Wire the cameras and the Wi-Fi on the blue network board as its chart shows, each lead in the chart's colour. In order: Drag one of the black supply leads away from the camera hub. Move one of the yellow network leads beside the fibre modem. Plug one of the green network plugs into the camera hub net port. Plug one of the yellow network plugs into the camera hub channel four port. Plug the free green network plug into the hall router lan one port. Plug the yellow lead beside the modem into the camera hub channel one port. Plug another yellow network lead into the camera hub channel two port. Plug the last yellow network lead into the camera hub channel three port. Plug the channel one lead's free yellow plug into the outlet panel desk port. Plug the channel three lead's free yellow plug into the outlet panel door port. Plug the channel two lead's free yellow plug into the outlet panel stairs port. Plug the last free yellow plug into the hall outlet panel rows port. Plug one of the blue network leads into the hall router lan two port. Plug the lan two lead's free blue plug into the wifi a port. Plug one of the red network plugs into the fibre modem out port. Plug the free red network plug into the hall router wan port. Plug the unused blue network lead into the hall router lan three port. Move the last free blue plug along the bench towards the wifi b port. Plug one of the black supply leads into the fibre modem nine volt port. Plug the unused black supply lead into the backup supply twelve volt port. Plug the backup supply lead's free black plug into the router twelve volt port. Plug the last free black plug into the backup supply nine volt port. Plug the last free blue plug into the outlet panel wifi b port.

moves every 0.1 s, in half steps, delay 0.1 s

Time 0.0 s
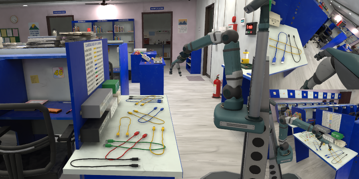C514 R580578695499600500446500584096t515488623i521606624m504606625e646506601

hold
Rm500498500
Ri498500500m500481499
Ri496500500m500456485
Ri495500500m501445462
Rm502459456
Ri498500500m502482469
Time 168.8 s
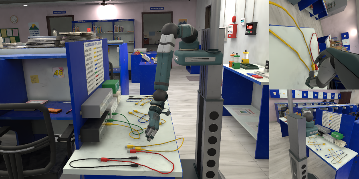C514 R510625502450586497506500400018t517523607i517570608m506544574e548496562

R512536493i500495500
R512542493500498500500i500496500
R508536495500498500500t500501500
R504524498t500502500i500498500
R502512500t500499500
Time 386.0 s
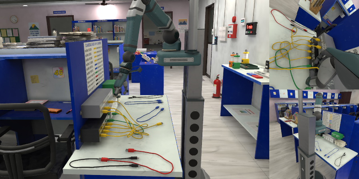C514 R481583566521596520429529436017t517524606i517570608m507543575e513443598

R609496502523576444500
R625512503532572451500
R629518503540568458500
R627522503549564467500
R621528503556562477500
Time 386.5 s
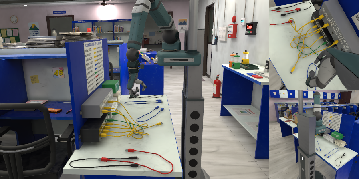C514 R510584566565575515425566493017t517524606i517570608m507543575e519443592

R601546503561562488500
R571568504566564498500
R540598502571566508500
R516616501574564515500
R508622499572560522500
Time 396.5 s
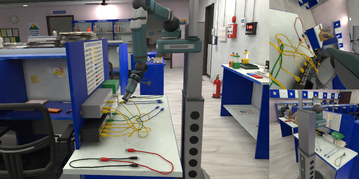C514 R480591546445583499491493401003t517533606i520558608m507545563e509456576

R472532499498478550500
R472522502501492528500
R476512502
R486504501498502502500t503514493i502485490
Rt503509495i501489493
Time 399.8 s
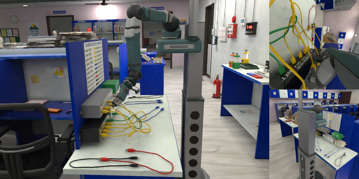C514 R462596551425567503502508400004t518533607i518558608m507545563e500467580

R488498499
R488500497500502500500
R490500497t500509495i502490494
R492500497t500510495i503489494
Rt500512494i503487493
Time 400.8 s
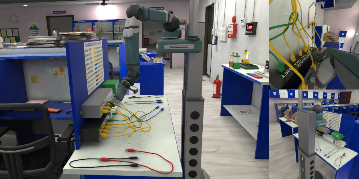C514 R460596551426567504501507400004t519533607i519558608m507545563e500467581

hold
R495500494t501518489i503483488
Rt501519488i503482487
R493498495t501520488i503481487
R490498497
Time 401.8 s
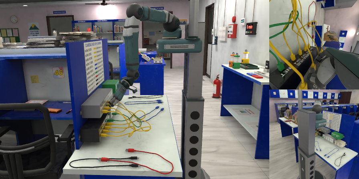C514 R458595551426567505500508400004t520533607i519558607m507545563e499467581

R479500494
R482500496
hold
hold
hold
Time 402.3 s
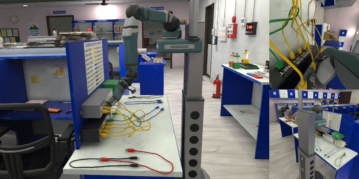C514 R456595551425566506499508400004t520533607i519558607m507545563e499467582

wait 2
R491500495
R497500494
R502500496500498500500
R504500496
R504500496
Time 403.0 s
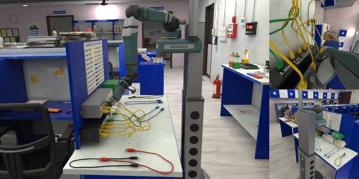C514 R457595551425566505500508400004t520533607i519558608m507545563e499467582

hold
R504502496
hold
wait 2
R500500498 B500500500
hold
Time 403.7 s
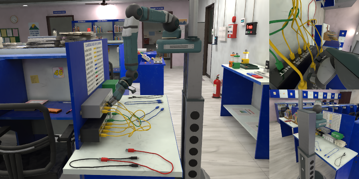C514 R457595551425566505500507400004t520532607i519558608m507545563e499467582

hold
hold
R500500500
hold
hold
hold
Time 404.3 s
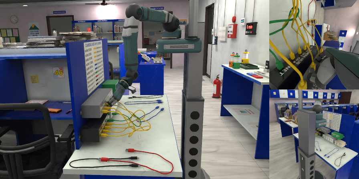C514 R457595551425566505500508400004t520533607i519558608m507545563e499467582

Rt500515492i502487492
Rt500505498i501496498
Rt500499500i500501500
Rt500496501i499503500
Rt500494502i499507500m500500501
Rt498494500i498507500m500499505
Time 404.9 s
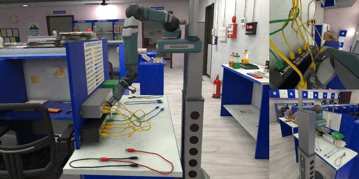C514 R457595551425566505500508400007t520530608i519560608m507545563e499467582

Rt498499499m500498507
Rt498502498m500498508
R502498500m499500506
R508492497m499501504
R518482496500498500500m500501503
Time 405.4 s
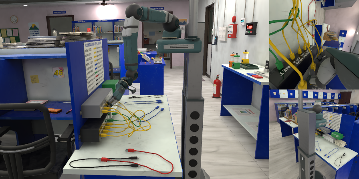C514 R457595551425566505500508400011t518528607i517566608m506543572e499467581

R530470495500496500500i500499500
R540462496500494500500m500500501
R548462496500492500500
R548468496500492500500
R538476497500494500500
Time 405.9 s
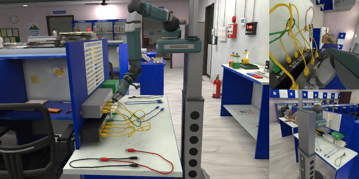C514 R467587549425567501505507400011t518529606i517565608m506544574e504458579

R524484498500496500500
R512492501
hold
R500500500
hold
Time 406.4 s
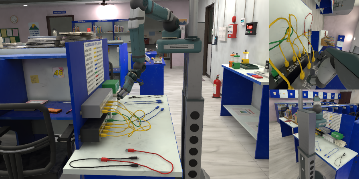C514 R471584549425567499508507401011t518529606i517565608m506544574e506456579

B498500500
B489500501
B474500501
B460500502
B455500502
B461500503
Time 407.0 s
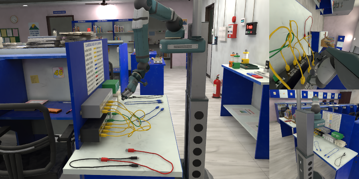C514 R483584548426567499508507401011t518529606i517565608m506544574e520456577

B476500502
R492502501500500500500
hold
hold
hold
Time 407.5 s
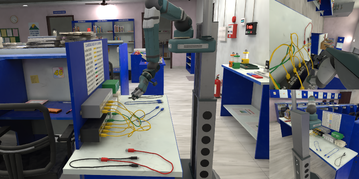C514 R491584546425566498509507401011t518529606i517565608m506544574e526456576

hold
R503510516494508495500t499495500i499505499
R507522534487518487500
R517540563474532478500
R529552586463544469500i500501500
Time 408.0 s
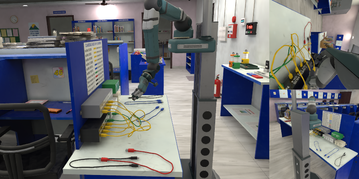C514 R493587551429571500501500400017t517525606i517570607m506544574e523460577

R539558603455556464500
R546556613448560460500
R554548614442564459500
R562538613441564461500
R560528615447564464500
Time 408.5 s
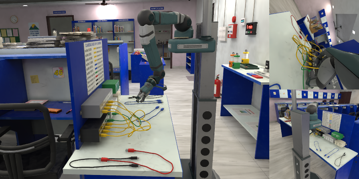C514 R506601577457590493447468422018t517524606i517570607m506544574e513483585

R552522620455564468500
R539520625467564471500
R533518630478564472500
R535520630486564473500
R545524627488566473500
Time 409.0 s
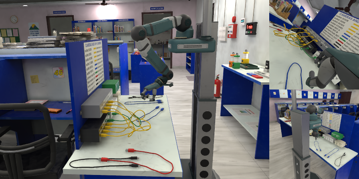C514 R518607608475595481407471476018t517524606i517570607m506544574e502500610

R558536620488566473500
R569546607486568475500
R574556588486566477500
R572562570486560479500
R558554547489546485500
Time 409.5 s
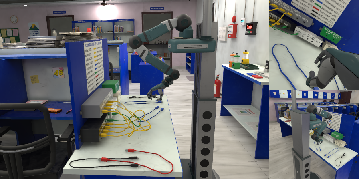C514 R535618634485597479406493534018t517524606i517570607m506544574e503516645

R541538529493532491500
R519518514
hold
R500502502
R500500502500500500500
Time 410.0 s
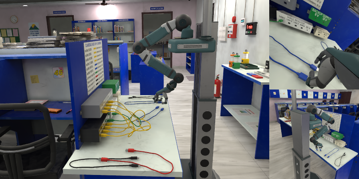C514 R542625639486597478415500552018t517524606i517570607m506544574e507521653

hold
R500500500
hold
R500500500
R498500502t500501500
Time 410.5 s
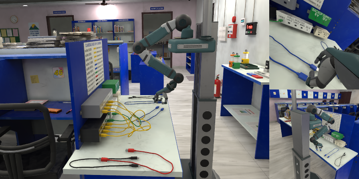C514 R542625639486597478415500552018t517524606i517570607m506544574e507521654

R489504507500504500500t500503499i500497499m500500499
R479508514500506498500t500502500i500497500m500500501
R473516516500506498500t501504499i501496499m500500499
R473524516500506498500t500499500i500500501m500500501
R483530509500504500500t500503499i500497499m500500499
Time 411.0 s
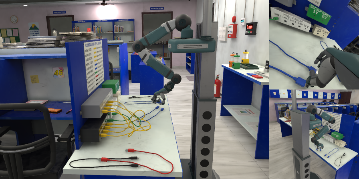C514 R537628642486597478417501556013t517527606i518567607m506544574e506519657

R494534504t500498501i500501501m500500501
R500530500t500500501
R500522500
R500512500
hold
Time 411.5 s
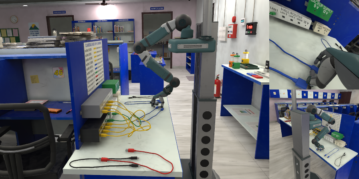C514 R536633642487597478417502556013t517527606i518568608m506544575e507521657

Rt500499500
Rt501499500
Rt501496501i499502500
R500502504502502504500t501495501
R502494504t501495501
R510482503502504504500t501496500
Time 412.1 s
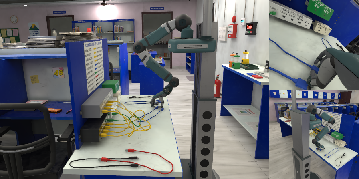C514 R536633642487597477417502556017t517524607i517569608m506544575e507521657

R520470500
R528466500t500501500
R532470497502504500500
R528480498
R520488498
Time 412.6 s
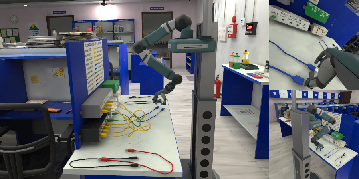C514 R542626642486597479419501558019t517523607i517570608m506544575e508521659

R510494499
hold
hold
hold
hold
R486502501502496500500t500502499i501498499m500500499
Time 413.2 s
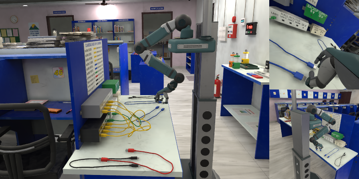C514 R544625641486597479419501559018t517523607i517570608m506544575e509522659

R472508502504490498500t500505498i501495498m500500498
R464516505506486496500t500502499i501498499m500500499
R464522505506488496500t500505499i500495499m500500498
R476528502504492498500t500500501i500499501m500500501
R490532501t500503500i500496500m500500499
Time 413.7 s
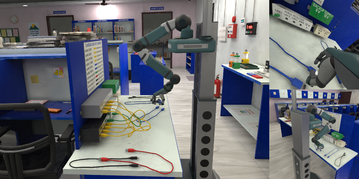C514 R537630642490598482414501551011t517528605i518565607m506543573e506518657

R498530500t500498501i500503501m500500502
R500524500
hold
R500504500
hold
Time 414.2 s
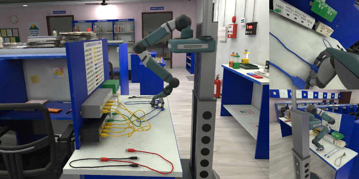C514 R536635642490598482414501551014t517526606i518567608m506543574e508521657

hold
Rt500505500i500495500
hold
Ri500495500
Ri500495500
Rt500501500i500495500
Rt500498500i501495500
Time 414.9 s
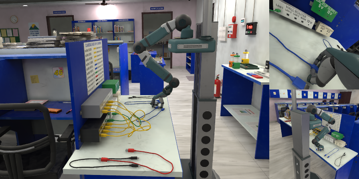C514 R536635642490598482414501551006t517531606i518561608m506543574e508521657

Rt500498500i500499500
Rt501505497i501495497m500500498
Rt501513494i502490493m500500497
Rt502517492i503486491m500500497
Rt501515493m500500497
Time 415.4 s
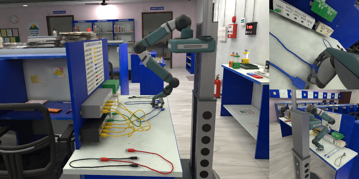C514 R536635642490598482414501551004t518532606i518558607m506544573e508521657

Rt502516492i504484491m500500497
R500494500m500500497
R500484500i504483490m500500497
R496468498500498500500
R490450497500496500500t501516491m500500497
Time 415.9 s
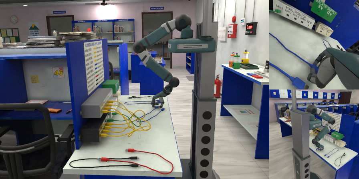C514 R536633642490598482414501551003t518533607i518558608m506544568e507520657

R471440490500490500500
R446438482500484500500m500500497
R419448473500478500500
R399466466500476500500
R390492461500478500500m500501499
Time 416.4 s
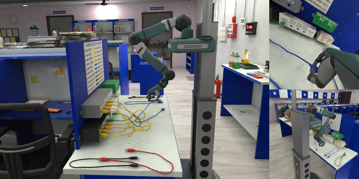C514 R524618638493598481408501539003t518533607i518558608m506544564e497498646

R390518461500480500500
R405540466500486500500
R428554474500490500500
R456560484
R481554494500498500500
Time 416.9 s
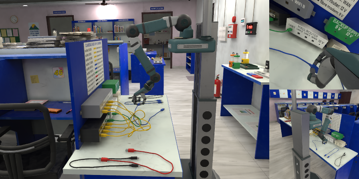C514 R500627630496598480403501526004t518533607i518558608m506545563e496496636

R496542498
R500526500
R500512500
hold
hold
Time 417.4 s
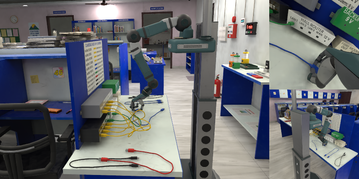C514 R499634630496598480403501525004t518533607i518558608m506545563e497501636

R500502500508490499500t500513493i503487492m500501499
R500502500518476498500t499510495i502490494
R498500500530456497500t499507496i502491495
R498500498542440498500t499506497i502493496
R500502498550430504500t499505497i501494496
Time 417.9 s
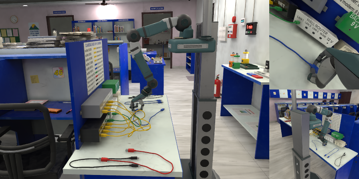C514 R498634630499600495400499504004t518533607i518558608m506546562e497499634

R500502498553424512500t499504498i501495497
R500502498556422521500t499503498
R502502498559424529500i501495498
R504502498557432537500t499502499m500499501
R504504498554440544500i500496498
